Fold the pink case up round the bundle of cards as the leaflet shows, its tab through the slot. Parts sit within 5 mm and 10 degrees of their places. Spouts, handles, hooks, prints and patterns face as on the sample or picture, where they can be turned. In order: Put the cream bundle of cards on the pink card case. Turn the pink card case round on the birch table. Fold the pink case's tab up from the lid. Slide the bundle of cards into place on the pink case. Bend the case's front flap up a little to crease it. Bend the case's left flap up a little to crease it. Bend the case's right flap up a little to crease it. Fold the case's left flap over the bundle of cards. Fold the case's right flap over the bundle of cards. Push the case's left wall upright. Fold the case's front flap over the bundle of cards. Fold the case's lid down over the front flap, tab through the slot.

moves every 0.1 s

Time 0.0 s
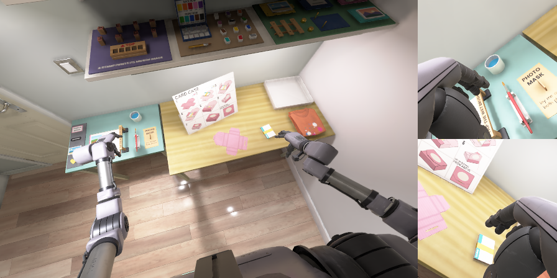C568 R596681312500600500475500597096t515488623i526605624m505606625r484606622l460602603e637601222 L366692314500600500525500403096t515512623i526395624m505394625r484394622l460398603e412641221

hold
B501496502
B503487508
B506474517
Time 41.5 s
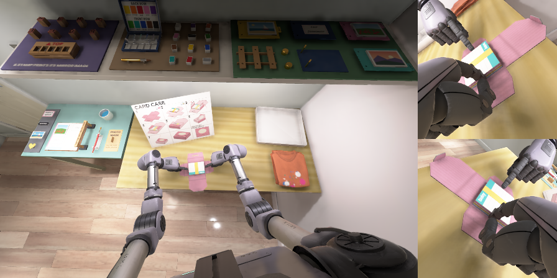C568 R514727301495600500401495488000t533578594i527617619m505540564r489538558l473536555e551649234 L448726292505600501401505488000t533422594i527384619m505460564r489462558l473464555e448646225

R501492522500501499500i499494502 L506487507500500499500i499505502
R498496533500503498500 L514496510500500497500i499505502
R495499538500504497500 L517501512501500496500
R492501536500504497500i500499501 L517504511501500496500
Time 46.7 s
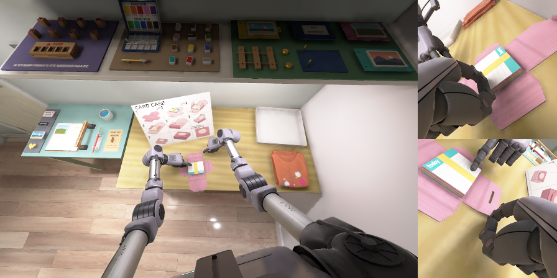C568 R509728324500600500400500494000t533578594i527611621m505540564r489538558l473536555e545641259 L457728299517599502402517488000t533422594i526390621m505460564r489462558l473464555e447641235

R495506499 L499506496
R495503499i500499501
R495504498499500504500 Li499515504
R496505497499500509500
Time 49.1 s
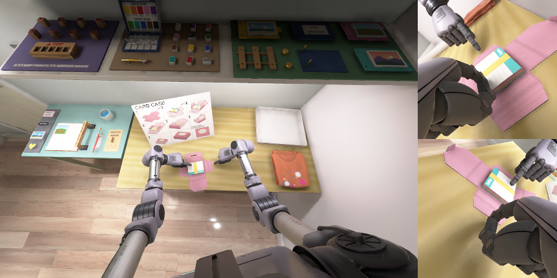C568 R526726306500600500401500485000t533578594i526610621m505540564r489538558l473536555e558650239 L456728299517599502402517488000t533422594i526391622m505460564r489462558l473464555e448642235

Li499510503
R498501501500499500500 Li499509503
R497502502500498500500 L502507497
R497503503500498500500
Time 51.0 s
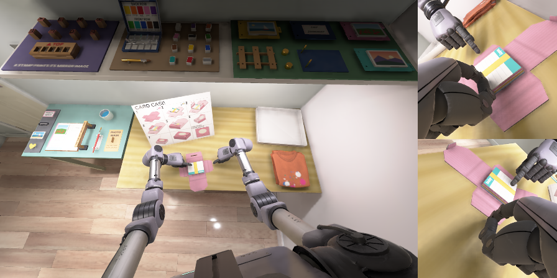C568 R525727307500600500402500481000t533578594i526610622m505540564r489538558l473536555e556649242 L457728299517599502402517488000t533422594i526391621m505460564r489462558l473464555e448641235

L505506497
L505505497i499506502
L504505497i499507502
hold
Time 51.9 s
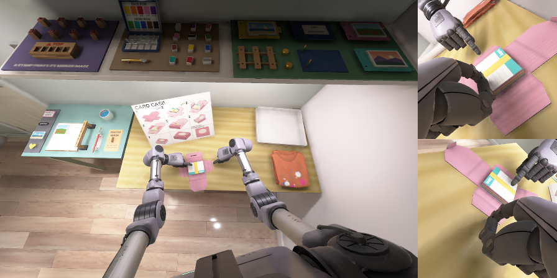C568 R525728307500600500402500481000t533578594i526610621m505540564r489538558l473536555e556649242 L458728299516599502402516488000t533422594i526392621m505460564r489462558l473464555e449642235

R498506499 L499507497
R497504498
R495503497 Li500505503
R495503497i500499500
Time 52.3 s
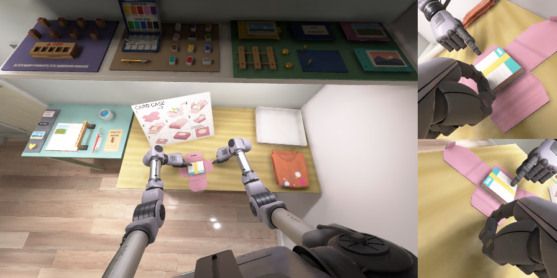C568 R523728307499600500402499481000t533578594i526609622m505540564r489538558l473536555e555648243 L457728299516599502402516488000t533422594i526390621m505460564r489462558l473464555e448642235

R496503497500501501500 L501506497i500504503
R497503497499501504500 Li500505502
R498501498499500506500 Li500504502
R498498498499500507500 Li500506502
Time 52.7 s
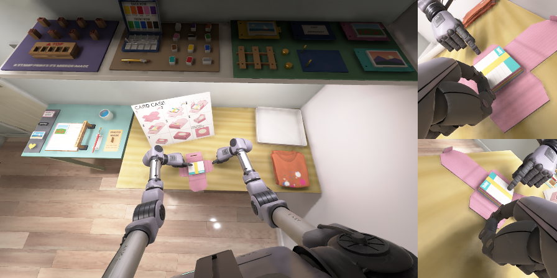C568 R522728307492600498402492481000t533578594i526605623m505540564r489538558l473536555e557648244 L457728299516599502402516488000t533422594i527387621m505460564r489462558l473464555e448642235

R497494498499500505500i501505498 Li500505502
R494492498i501506498
R499494499500501499500
R510499500501501495500i501508497
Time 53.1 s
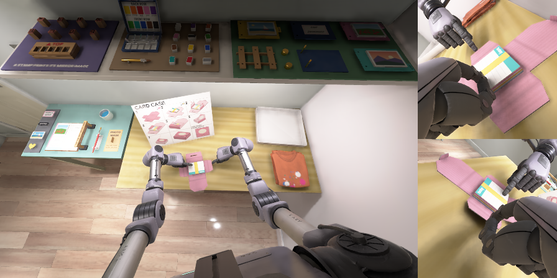C568 R522726307490600498402490482000t533578594i526607622m505540564r489538558l473536555e558649243 L457728299516599502402516488000t533422594i527387621m505460564r489462558l473464555e448642235

R514506501501500493500i501509497 Li500505502
R508511501501500495500i500503499
R499510500i500499501 Li500506502
R493506498500500502500
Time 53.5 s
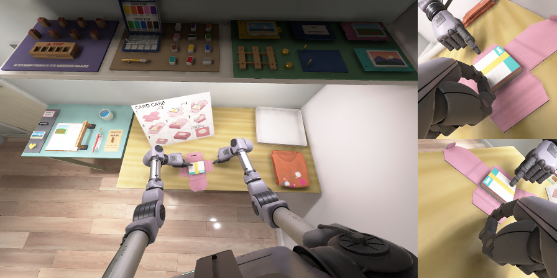C568 R524729307495600499402495481000t533578594i527612621m505540564r489538558l473536555e558648243 L457728299516599502402516488000t533422594i527387621m505460564r489462558l473464555e448642235

R491501497499500505500
R492498497498500507500i500499500 Li499507502
R491496497498500507500 Li499508502
R489494497499500507500 Li499509502
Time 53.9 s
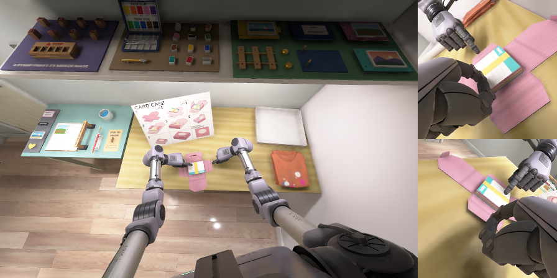C568 R521728306486599497403486481000t533578594i526602624m505540564r489538558l473536555e558648245 L457728299516599502402516488000t533422594i527389620m505460564r489462558l473464555e448642235

R487493496i501505498 Li499509502
R485492496i501507498 Li499509502
R483491496i501512497 Li499509502
R482491496499500501500i501514497
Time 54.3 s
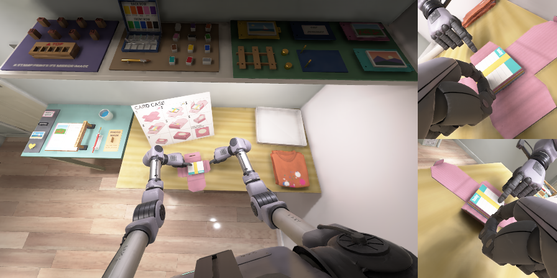C568 R515724306483599497403483481000t533578594i526603623m505540564r489538558l473536555e557649243 L457728299516599502402517488000t533422594i526391620m505460564r489462558l473464555e448642235

R483493495499500502500i501513497 Li499507502
R484496496i501506498 Li499508503
R485500496499500504500i500501500
R485506497498500509500i500498500 Li499509504
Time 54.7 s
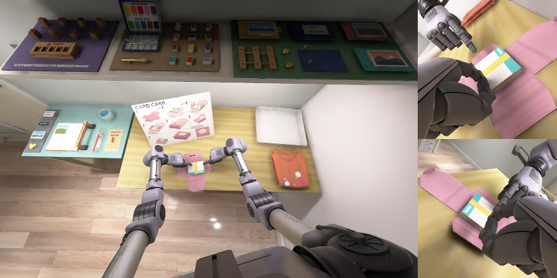C568 R508723304478597496404478481000t533578594i527612621m505540564r489538558l473536555e553648242 L457728299516599502402516488000t533422594i526390620m505460564r489462558l473464555e448642235

R487511497498500513500 Li499510504
R489513498498500514500 Li499509504
R488512500498501513500
R483509501498501511500
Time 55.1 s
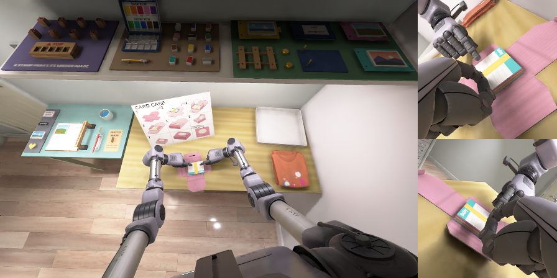C568 R501728304460591493410459483000t533578594i526610621m505540564r489538558l473536555e554646251 L457728299516599502402516488000t533422594i526390621m505460564r489462558l473464555e448642235

R481506501498500504500 Li499508503
R484503501498499493500
R488501500497499486500
R492500500497500484500
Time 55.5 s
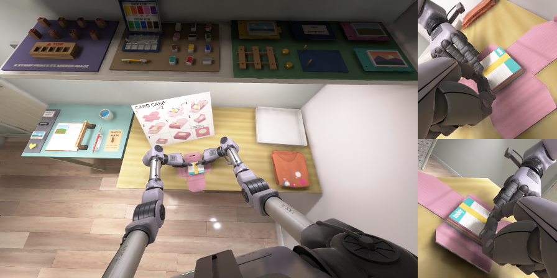C568 R495729304470595489407468484000t533578594i526610621m505540564r489538558l473536555e548643255 L457728299516599502402516488000t533422594i526390621m505460564r489462558l473464555e448642235

R496500501496500485500 Li499508503
R499502501496499487500
R502503501497499491500i500499501 L504502498
R502503499498500495500i500498501 L507494498
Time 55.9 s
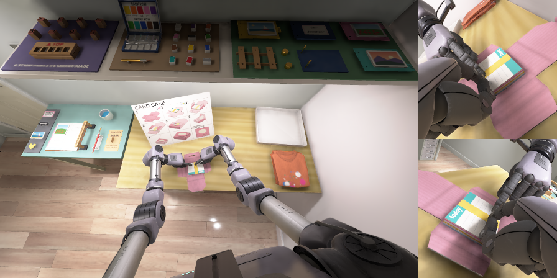C568 R495729305484597483403481484000t533578594i527614619m505540564r489538558l473536555e542642256 L458727299516599502402516488000t533422594i526394623m505460564r489462558l473464555e448642235

Ri500498502 L497490495500499504500
Ri500496502 L474490490499498506500i500505501
Ri499495503 L455492487499497507500i501495498
Ri499491503 L450494486499497507500i501493497
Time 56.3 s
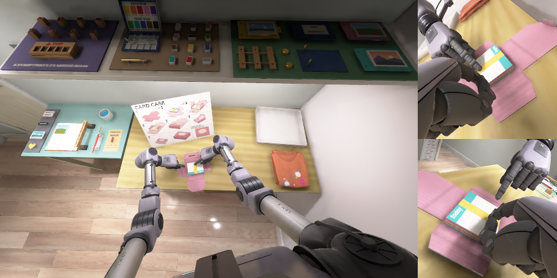C568 R495729304484597483403481484000t533578594i527615619m505540564r489538558l473536555e542641256 L445723295508600501402508485000t533422594i526396624m505460564r489462558l473464555e446645227

Ri499491503 L458501488499498506500i501492497
Ri499490503 L469511490499497506500
L483512494499498505500
L493507497i500499500
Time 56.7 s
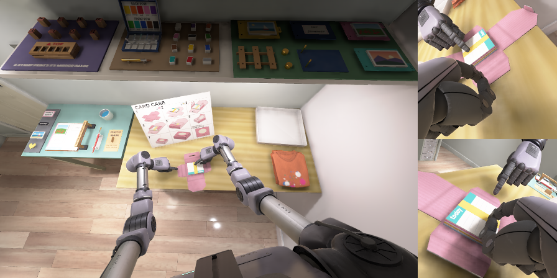C568 R495729304484597483403481484000t533578594i527614619m505540564r489538558l473536555e542641256 L433726291500600500402500482000t533422594i526391621m505460564r489462558l473464555e440645225

L499502500500500501500
Ri499491504
hold
Ri499490504
Ri499488505 L500500500
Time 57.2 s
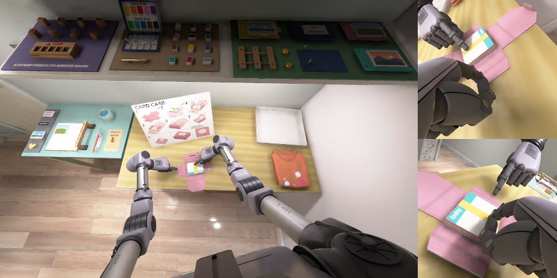C568 R495729304484597483403481484000t533578594i527614620m505540564r489538558l473536555e541641256 L433727291500600500402500481000t533422594i526390621m505460564r489462558l473464555e440645225

R500504498i499488505 L498500499
R498504498i499487504 L496501499
R497505497i499487504 L494501498
R497505497 L495501498
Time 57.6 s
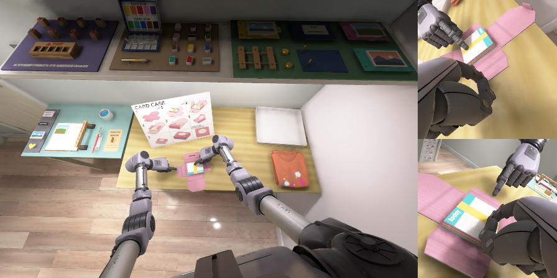C568 R494729304483597483403481484000t533578594i526610621m505540564r489538558l473536555e541641256 L432727291500600500402500481000t533422594i526390621m505460564r489462558l473464555e439645225

R496506497 L497501498500499500500
R496506496
R497506496
hold
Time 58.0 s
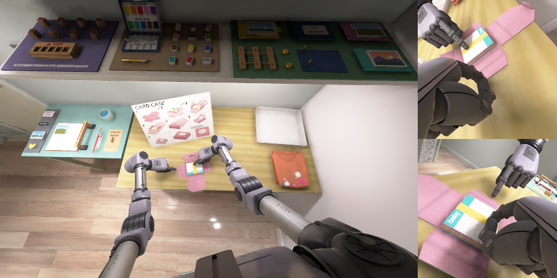C568 R492729304483597483403480484000t533578594i526608622m505540564r489538558l473536555e540641256 L431727291500600500402500481000t533422594i526390621m505460564r489462558l473464555e438645225

Ri499492502
hold
Ri499493502
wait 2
Ri499494502 L499500498
hold
Ri499495502
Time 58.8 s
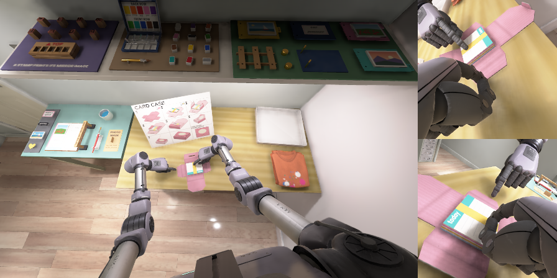C568 R492729304483597483403480484000t533578594i526608622m505540564r489538558l473536555e540641256 L431727290500600500402500481000t533422594i526390621m505460564r489462558l473464555e438645224

hold
hold
Ri499494502 L500505501
L501508503
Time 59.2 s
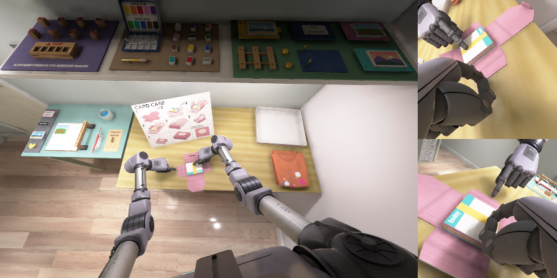C568 R492729304483597483403480484000t533578594i526610621m505540564r489538558l473536555e540641256 L431728291500600500402500481000t533422594i526390621m505460564r489462558l473464555e438644225

L503506503
L505503501
Ri500495502 L507503500
L507503500i500501500
